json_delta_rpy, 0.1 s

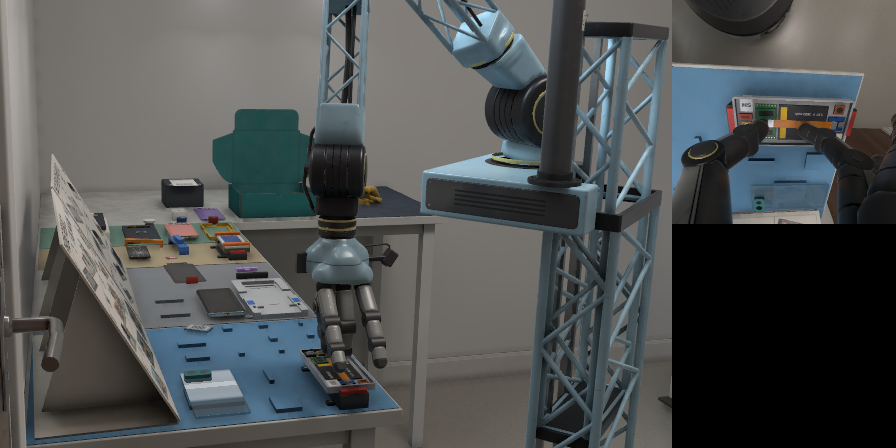R 170 525 862, -4 4 -100, -75 66 5, 37, tips 0 -31 176, 30 124 157, 0 29 178, -30 123 159. Base. Camera -504 1652 1336, 50 -84 -21, -85 -52 3

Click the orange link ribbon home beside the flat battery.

{"arm": {"position": {"x": -0.4, "y": -0.6, "z": -1.3}}}
